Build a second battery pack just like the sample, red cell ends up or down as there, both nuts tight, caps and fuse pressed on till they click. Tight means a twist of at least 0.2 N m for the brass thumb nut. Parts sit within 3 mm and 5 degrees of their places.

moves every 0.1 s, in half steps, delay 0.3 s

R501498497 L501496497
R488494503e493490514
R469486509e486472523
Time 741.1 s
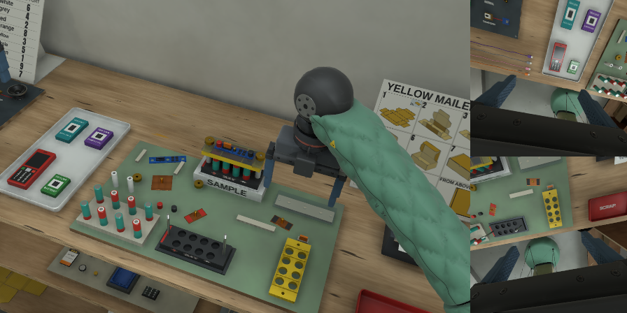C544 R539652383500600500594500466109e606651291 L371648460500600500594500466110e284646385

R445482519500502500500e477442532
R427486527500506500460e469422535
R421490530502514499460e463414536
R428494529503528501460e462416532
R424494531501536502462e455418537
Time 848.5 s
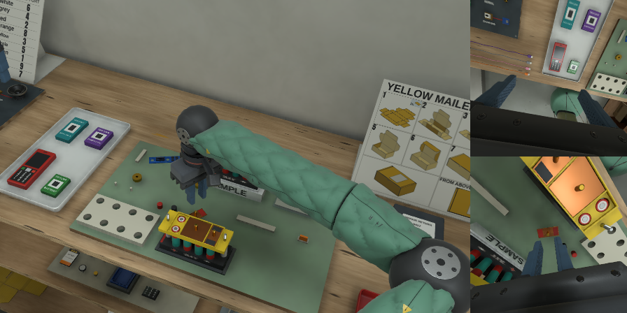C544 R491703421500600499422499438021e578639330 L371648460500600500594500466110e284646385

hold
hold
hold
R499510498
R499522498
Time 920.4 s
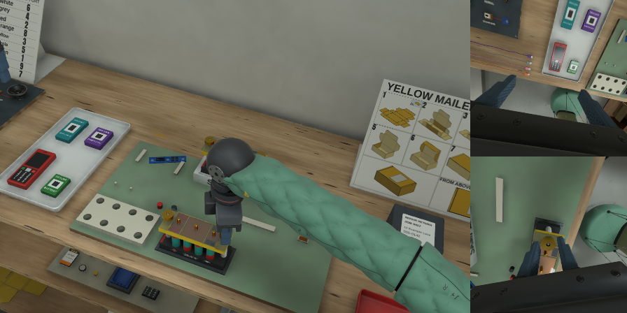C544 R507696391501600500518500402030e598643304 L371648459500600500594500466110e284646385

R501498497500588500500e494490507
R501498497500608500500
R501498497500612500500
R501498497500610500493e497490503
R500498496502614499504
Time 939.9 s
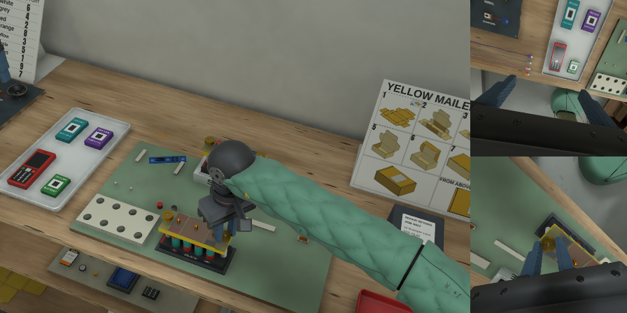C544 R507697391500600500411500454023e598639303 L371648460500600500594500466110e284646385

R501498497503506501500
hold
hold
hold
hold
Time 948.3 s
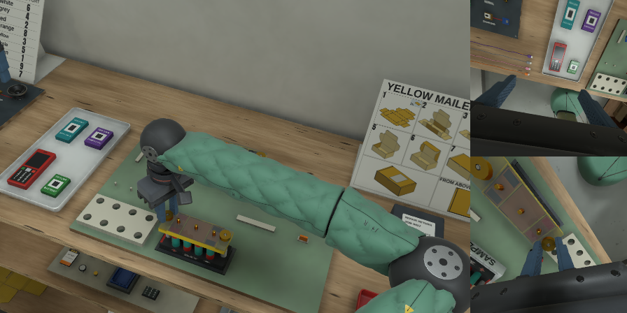C544 R476697403500600500420500439023e578635329 L371648460500600500594500466110e284646385

R501498497500412500500
R501498497500390500500e500524509
R501498497500386500500
R501496497500388500500
R501496497500388500500
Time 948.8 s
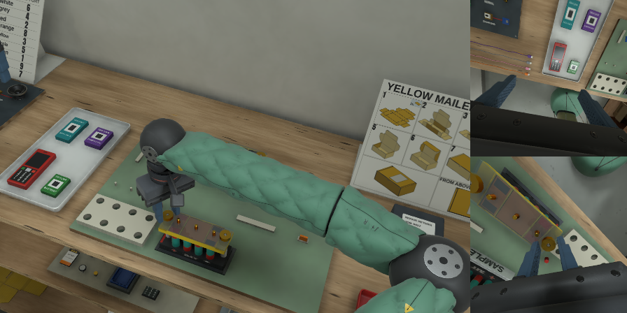C544 R476697403500600500423500436030e578636329 L371648460500600500594500466110e284646385

R501498497500388500500e496524511
R501498497500398500500
R500498496500434500500
R501498497501484502482
R499496498501542502500
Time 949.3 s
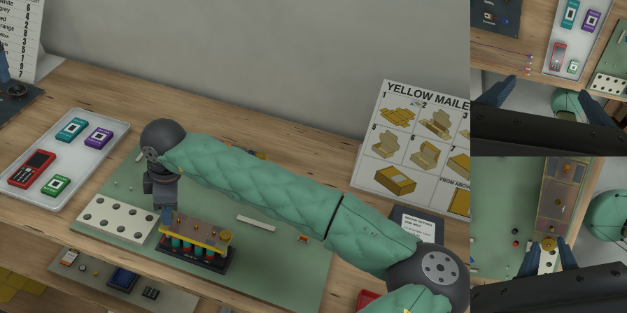C544 R476697403500600500517500401030e579641330 L371648460500600500594500466110e284646385

R499496498500588500500e492488506
R499496498500610500500
R501496497500614500500
R501496497500610500500e494486502
R501496497500614500500
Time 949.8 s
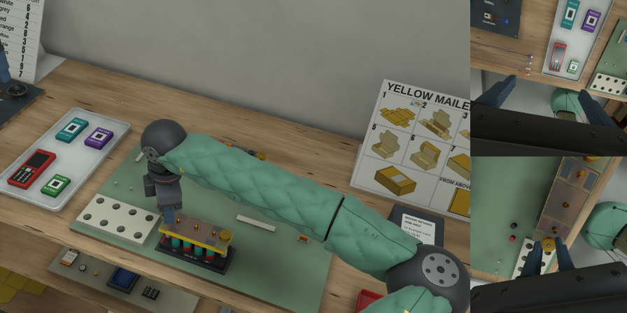C544 R476697403500600500514500401023e579641330 L371648460500600500594500466110e284646385

R501496497500612500500e491482504
R501496497500604500500
R499496498500564500500
R501496497500516500514
R501496497501458502507
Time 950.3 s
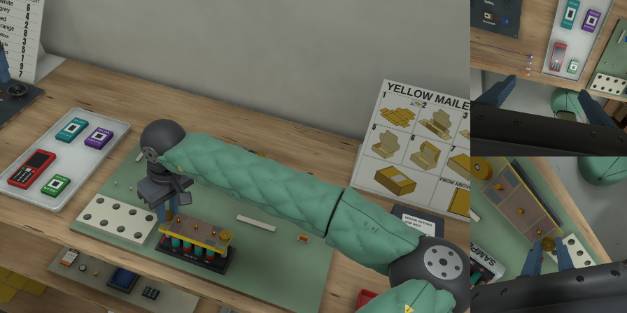C544 R476697403500600500421500439023e578636329 L371648459500600500594500466110e284646385

R501496497500412500500e498522510
R501498497500394500500
R499498498500390500500
R501498497500388500500e500526509
R501498497500390500500
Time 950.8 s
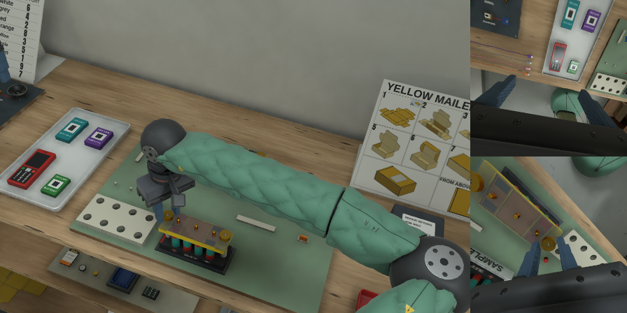C544 R476697403500600500424500435030e578636329 L371648460500600500594500466110e284646385

R501498497500388500500
R501498497500396500500e498526510
R501498497500434500500
R501498497500484500482
R501498497500542500500
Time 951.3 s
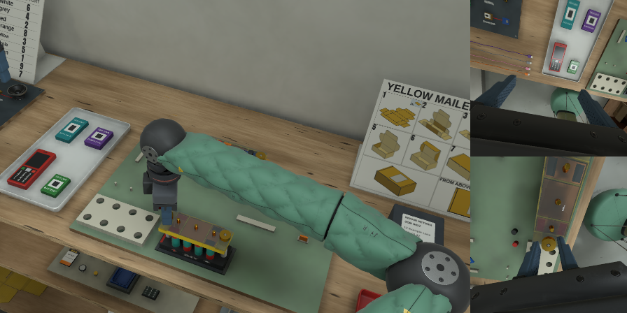C544 R476697403500600500527500404030e579643330 L371648459500600500594500466110e284646385

R501496497500588500500e493492505
R501496497500610500500
R501496497500612500500e493484503
R501496497500610500500
R501496497500612500500
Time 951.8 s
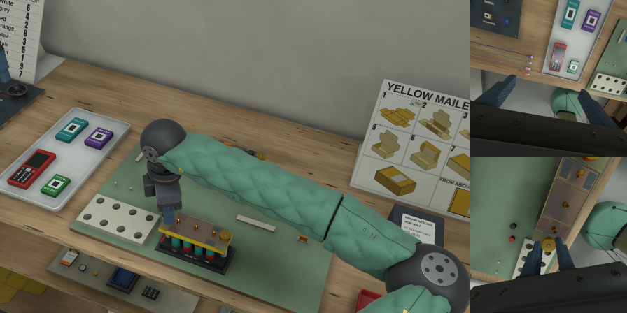C544 R476697403500600500513500401023e579642330 L371648460500600500594500466110e284646385

R501496497500612500500e493482503
R501496497500604500500
R501496497500566500500
R501496497500516500515
R501496497500458500506
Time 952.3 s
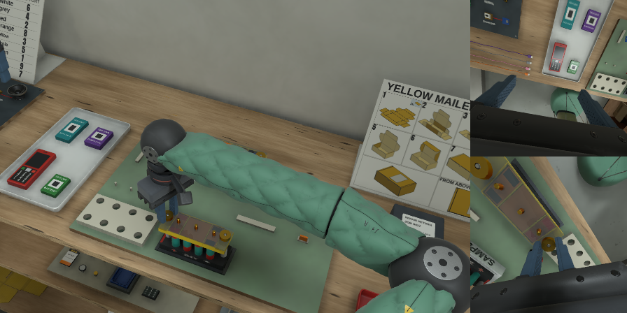C544 R476697403500600500421500438023e578636329 L371648460500600500594500466110e284646385

R501496497500412500500
R501498497500392500500e500526509
R501498497502390499500
R501496497502388499500
R500498496500388500500e498526510
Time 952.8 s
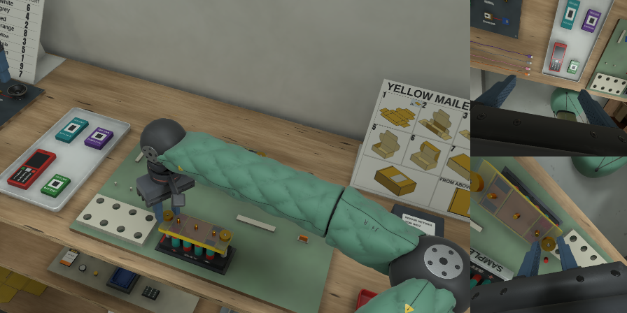C544 R476697403500600500424500435029e578637329 L371648459500600500594500466110e284646385

R501498497500388500500
R499496498500396500500
R501498497500436500500
hold
hold
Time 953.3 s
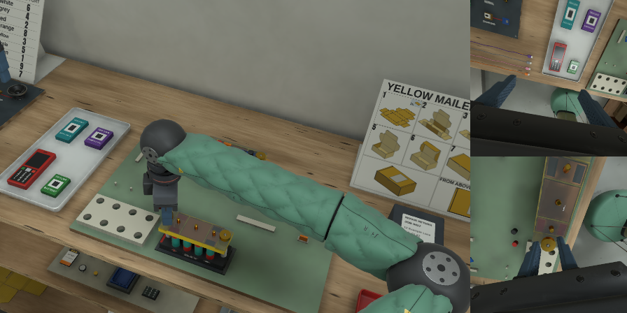C544 R476697403500600501527501404029e579643330 L371648459500600500594500466110e284646385

R499496498500500500500
hold
R501498497
R501498497500508500482
R501498497500546500500e495494504
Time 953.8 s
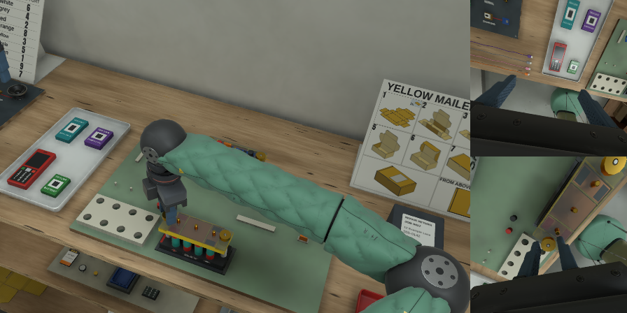C544 R476697403500600500545500411029e579644330 L371648459500600500594500466110e284646385

R501496497500588500500
R501496497500608500500
R501496497500610500500e494484502
R501496497500612500500
R501496497500608500500
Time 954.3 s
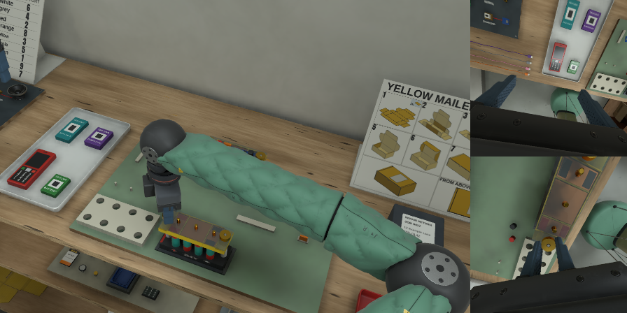C544 R475697403500600500512500401023e579641330 L371648460500600500594500466110e284646385

R501496497500580500500
R500496496500554500500
R501498497500480500500
hold
hold
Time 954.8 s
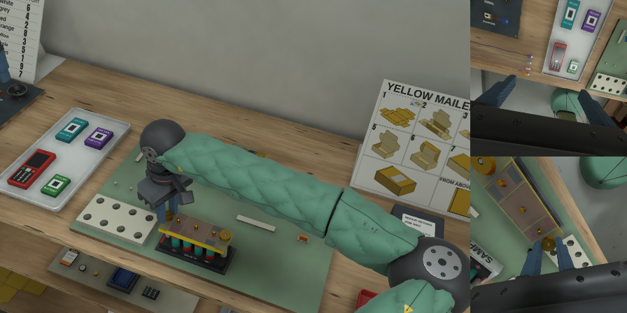C544 R476697403500600500428500431023e578637329 L371648460500600500594500466110e284646385

hold
hold
R501498497500498500514
R501498497500498500507
hold
hold
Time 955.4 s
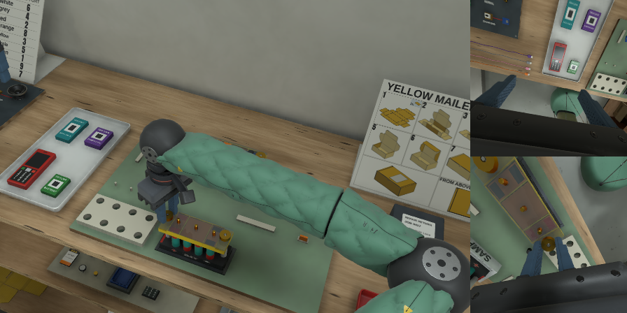C544 R475697403500600500434500425023e578638329 L371648459500600500594500466110e284646385

R501496497
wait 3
R499478503
R497460514500498500500
R493460544500486500500e469490529
R489472575501472502492e454496544
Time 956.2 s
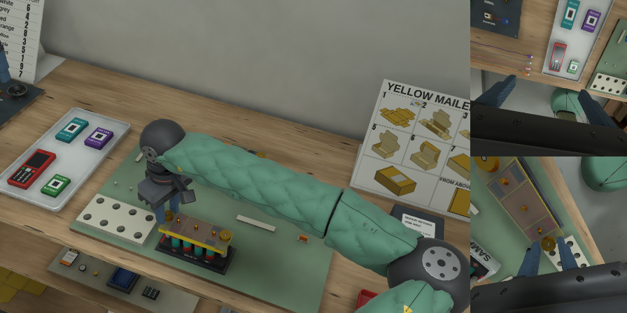C544 R476697403500600500435500424030e578638330 L371648459500600500594500466110e284646385

R483484592500464500500e445510554
R482494599502462499500e439518559
R482496599502460499500
R482496599503460501500
R483500601503458501500
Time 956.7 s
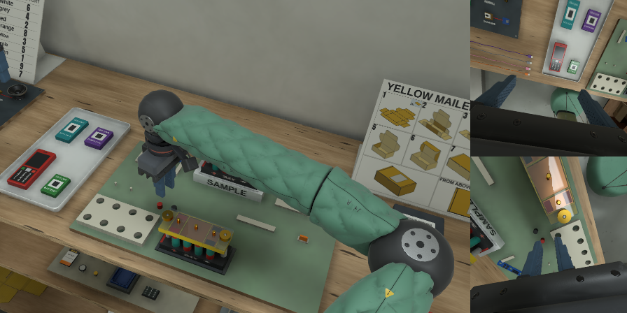C544 R473689418500600500449500414022e570635337 L371648459500600500594500466110e284646385

R483506601502456499500
R482516599502448499500
R482530595502444499500
R486550587503464501500
R488564573503488501500
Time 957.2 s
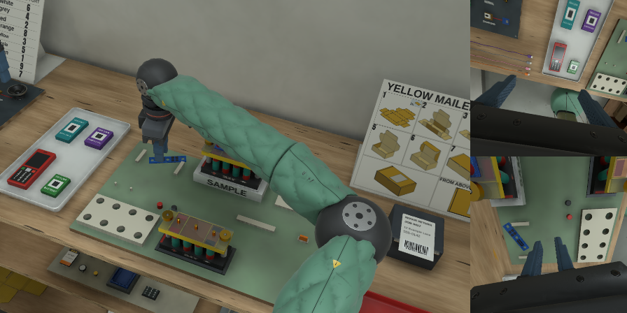C544 R468690446500600500485499401022e552639351 L371648459500600500594500466110e284646385

R492576552
R495576528
R498564512
R501542502
R501520497
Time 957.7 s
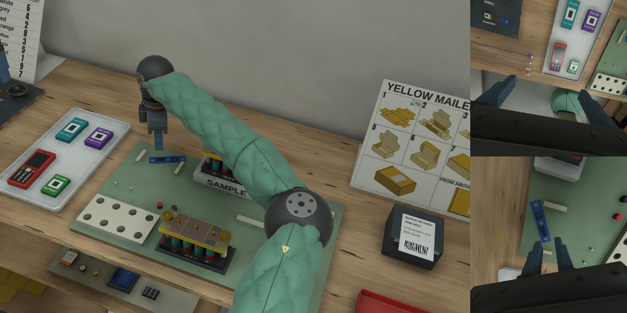C544 R464705468499600499511499401022e535649362 L371648460500600500594500465110e284646385

hold
hold
hold
hold
hold
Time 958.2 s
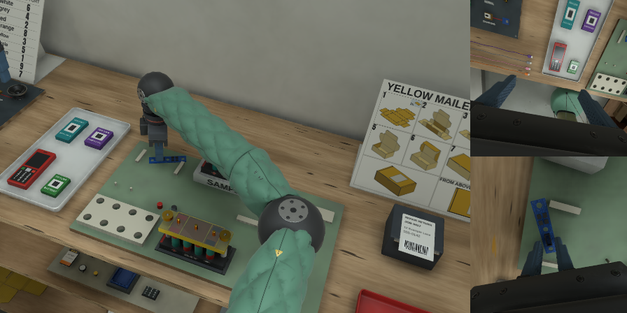C544 R463715470500600500511500401022e534655363 L371648459500600500594500466110e284646385

hold
hold
R503508497500498500500
R504518498499498498478
R504516498
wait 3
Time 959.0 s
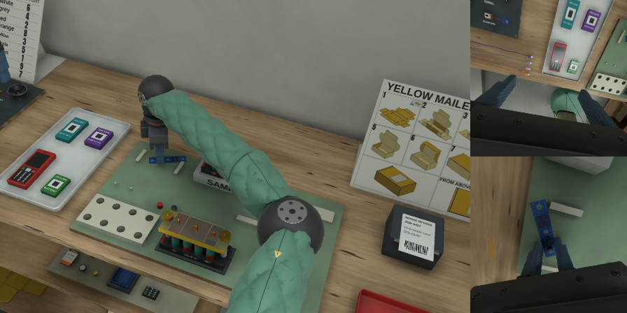C544 R464718470500600500512500401020e534656363 L371648459500600500594500466110e284646385

hold
R501476497
R502452495
R504428485
R509414474
R514414457e517460488
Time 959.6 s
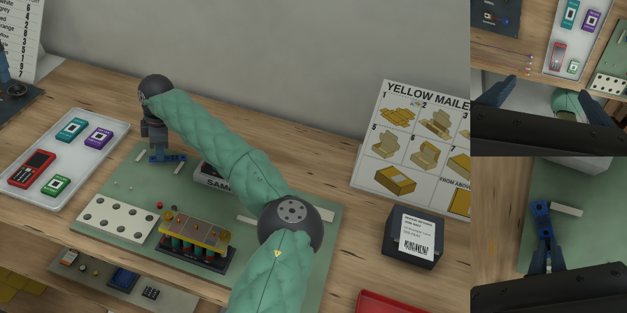C544 R464715470500600500512500401008e534656363 L371648460500600500594500466110e284646385

R520420441500502500500
R525434426500510500500
R528450418498520501500
R531466410498526501500
R532478403498526501500
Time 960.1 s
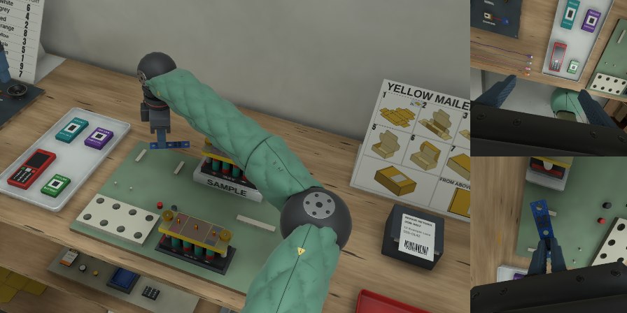C544 R467695459501600501511501401008e542644358 L371648459500600500594500466110e284646385

R532488399498524501500
R532494399498524501500
R532498399498524501500e561498450
R533498401498524501500
R532500403498528501500
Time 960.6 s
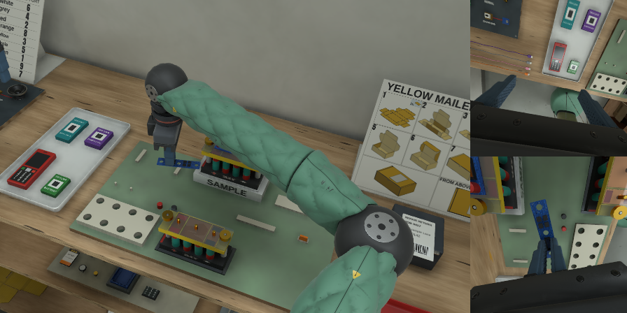C544 R475688435501600500489501401008e561639345 L371648459500600500594500466110e284646385

R534504402500530500500
R532506408500520500500
R526510419
R517516444
R511520469
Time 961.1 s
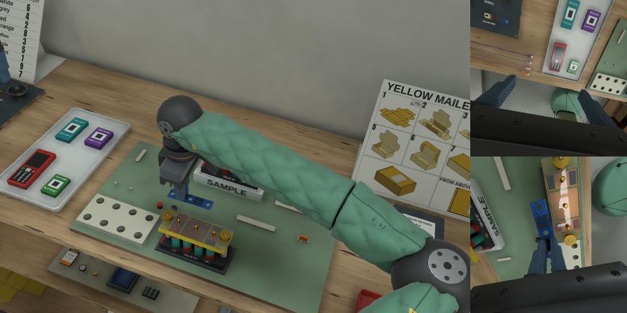C544 R484689409500600501465501406008e579637328 L371648459500600500594500466110e284646385

R505514487
hold
hold
hold
R499502498
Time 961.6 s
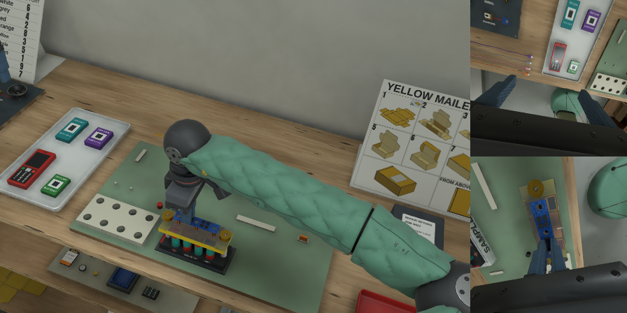C544 R487693399500600500464500407008e586639320 L371648460500600500594500466110e284646385

R498506496
R498508496
R501508497e493504509
R501508497
R501508497
R501510497
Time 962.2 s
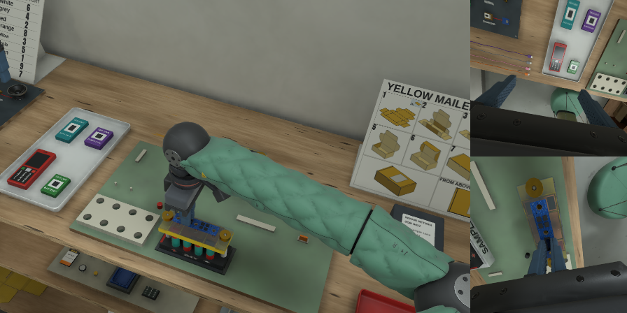C544 R487695399500600500464500407008e586640321 L371648460500600500594500466110e284646385

R501508497
hold
hold
R501498497
hold
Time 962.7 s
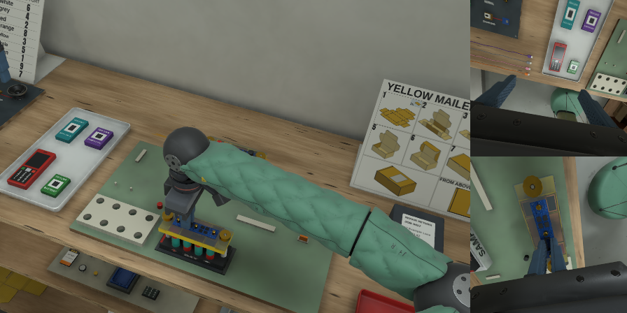C544 R487698399500600500464500407008e586641321 L371648460500600500594500466110e284646385

hold
hold
R502498499500500500515
R502498499500500500509
hold
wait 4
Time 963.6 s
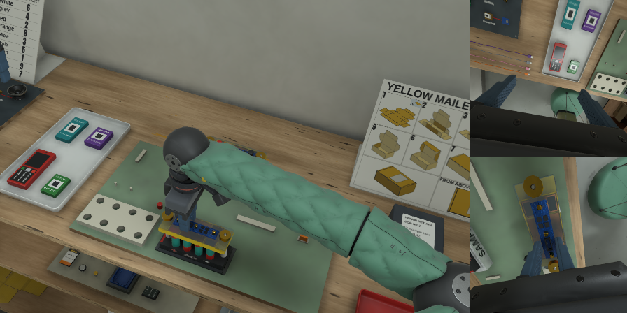C544 R487698399501600500464500407022e586641321 L371648460500600500594500466110e284646385

hold
R500478500
R497462508500500500510
R485464537
R474478566
R467494584
R467512584501500502500e441512565
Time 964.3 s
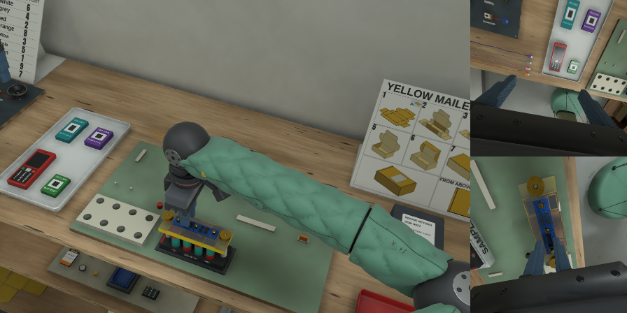C544 R487694400501600500464500407017e586639321 L371648459500600500594500466110e284646385

R472540571
R480564554
R489574531
R496574515
R497558503
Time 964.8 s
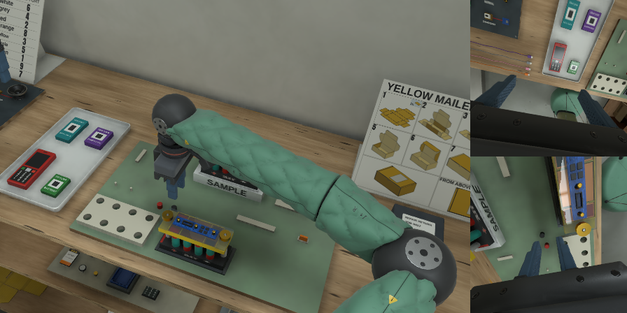C544 R479696420500600499464499407027e573640335 L371648460500600500594500465110e284646385

R499538498
R501516497
R501504497
hold
hold
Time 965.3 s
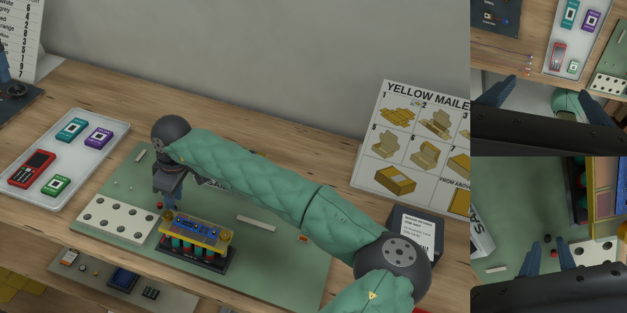C544 R477713425500600500464500407027e570649340 L371648460500600500594500466110e284646385

R502506499
R500514500
R500516500
R500510500
hold
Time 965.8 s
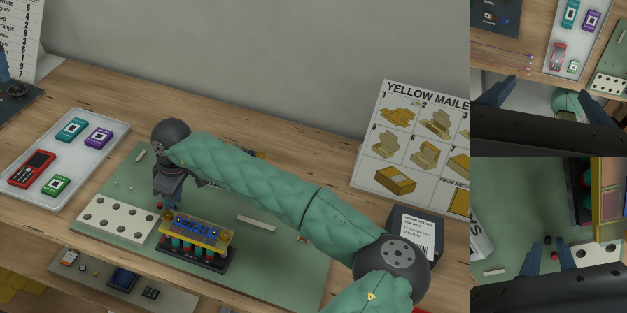C544 R477715425500600500464500407027e570650340 L371648459500600500594500466110e284646385

R501498497
R501496497500500500472
hold
hold
hold
hold
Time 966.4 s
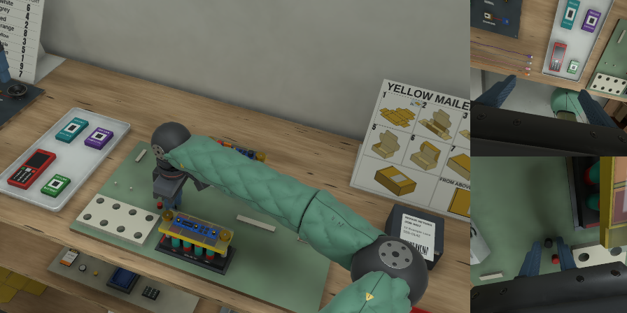C544 R477717426500600500464500407027e570652340 L371648459500600500594500466110e284646385

hold
R501474497e492490506
R503448497
R505420491
R509404485
R516396478
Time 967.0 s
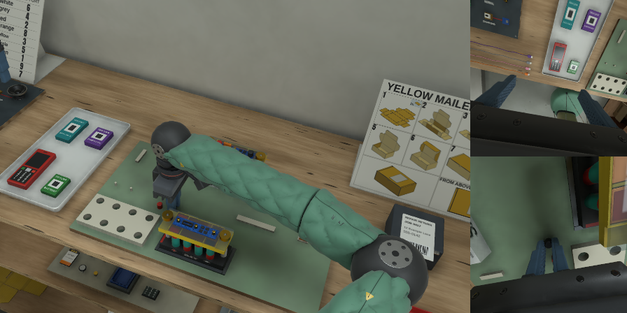C544 R477715426500600500464500407012e570650340 L371648460500600500594500466110e284646385

R526400465
R540414446e531464460
R550436430e543474449
R563464418e555492437
R565488413
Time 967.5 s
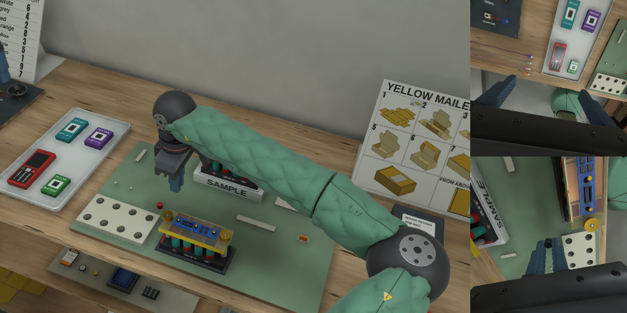C544 R480691421500600500464500407012e573639335 L371648460500600500594500466110e284646385

R564502416
R555508426
R539518448
R522522471
R508516488
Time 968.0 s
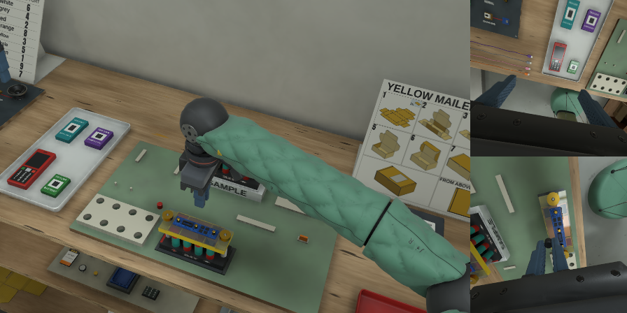C544 R496683401500600500464500407012e589636315 L371647459500600500594500466110e284646385

R502504495
hold
hold
R501514497
R501530497e496514511
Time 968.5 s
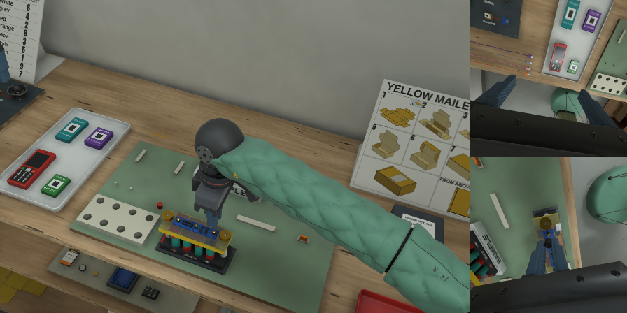C544 R501687393500600500464500407012e595639308 L371648460500600500594500466110e284646385

R501530497
R501520497
R501514497
R501510497
R501510497
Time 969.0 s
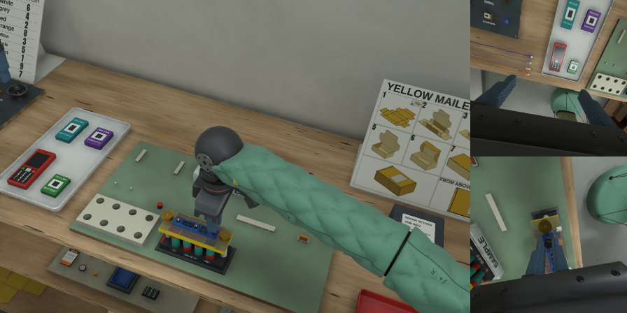C544 R501692393500600500464500407012e595640308 L371648460500600500594500465110e284646385

R501510497
R501510497
R501508497
hold
R501508497
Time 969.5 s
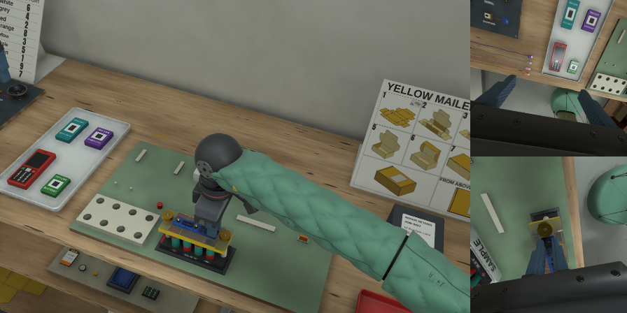C544 R501696393500600500464500407012e595642308 L371648459500600500594500466110e284646385

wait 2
R501504497500502500514
R501500497500502500508
hold
R501498497
hold
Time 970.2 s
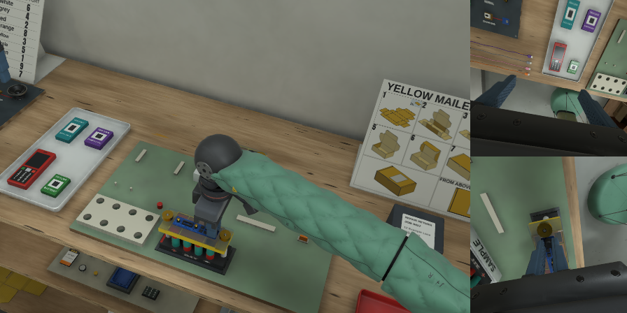C544 R501696393500600500463500407012e595642309 L371648459500600500594500466110e284646385

hold
hold
hold
R501498497
hold
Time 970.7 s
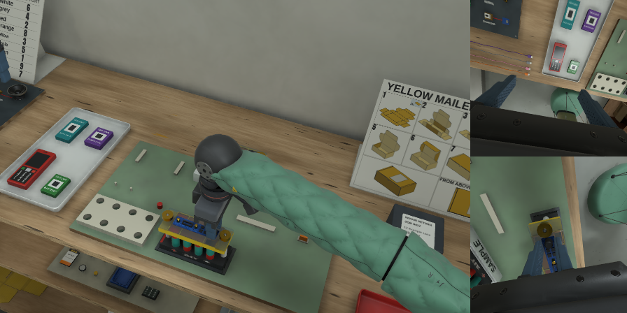C544 R501696393500600500463500407020e595642309 L371648460500600500594500466110e284646385

hold
R496478502
R488462512500500500507
R463466536
R440480559e444488577
R429492572e430490589
R428498575e430498585
R429504572e426508585
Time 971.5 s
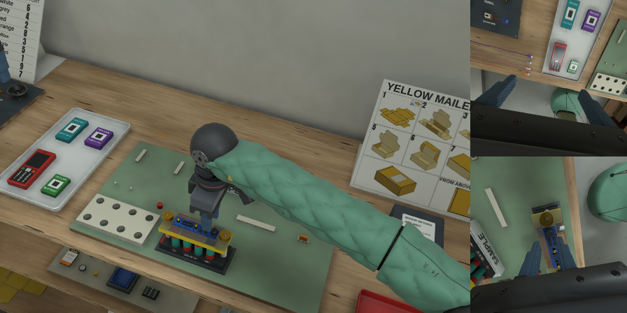C544 R497691397500600500463500407027e592640313 L371647459500600500594500466110e284646385

R428514571e424512581
R435536565
R444556557
R462574538
R477582523
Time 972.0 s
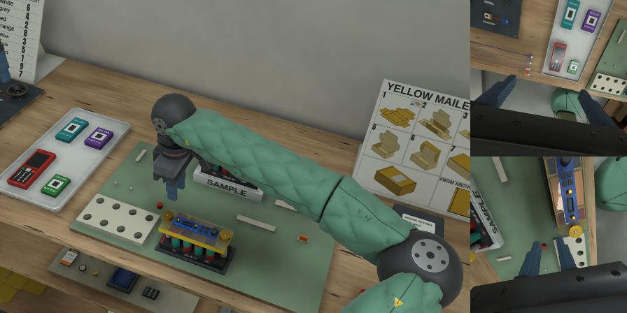C544 R478692418500600499463499407027e573638335 L371648460500600500594500465110e284646385

R492566508
R498544501
R501520497
hold
hold
